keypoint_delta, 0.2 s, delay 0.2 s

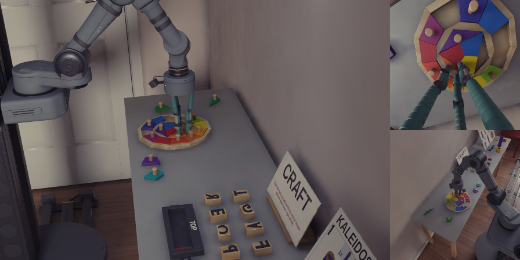R -80 840 1707, 0 100 0, -46 0 89, 24. Base. Camera 872, -2 44 90, 100 4 0

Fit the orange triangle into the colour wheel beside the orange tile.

R500491500502500496498500505 B500500500
